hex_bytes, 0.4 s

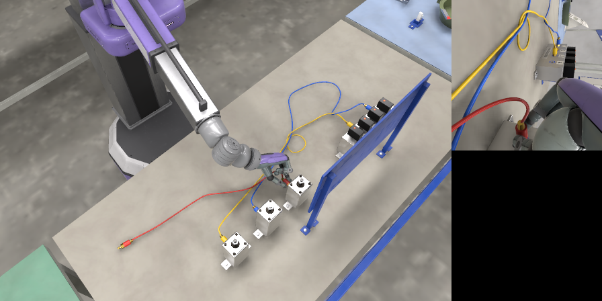R 142 1003 499, 51 67 -54, 72 1 69, 0, tips 16 38 122, 16 61 122, 7 33 70, -8 29 64, -17 31 56. Base. Camera 1053, -4 85 52, 100 4 0

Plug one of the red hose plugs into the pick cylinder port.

7CE7E38457D17F77BCFFE81B8147F07FA80180E800800800800800800800800800800800800
